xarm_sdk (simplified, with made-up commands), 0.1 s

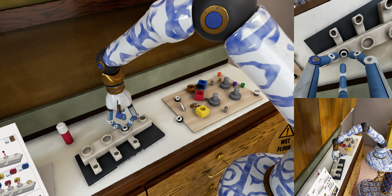R 592 65 85, 0 0 -100, 95 30 0, 31, tips 0 -21 147, 21 12 148, -21 12 147. Base. Camera 198 358 562, 53 -58 -62, -78 -61 -9
arm.set_servo_cartesian([592.3, 65.4, 85.2, -180.0, 0.1, 107.6])
arm.set_gripper_position(185)
arm.move_thumb(0.0, -21.4, 146.5)
arm.move_index(21.2, 12.3, 147.7)
arm.move_middle(-21.2, 12.3, 147.3)
base.move(0.0, 0.0, 0.0)

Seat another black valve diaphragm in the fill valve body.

arm.set_servo_cartesian([576.6, 43.9, 99.9, -177.6, 2.0, 111.6])
arm.set_gripper_position(197)
arm.move_thumb(0.0, -24.5, 147.0)
arm.move_index(21.5, 12.3, 147.4)
arm.move_middle(-21.4, 12.3, 147.1)
base.move(-0.1, 0.1, 0.0)
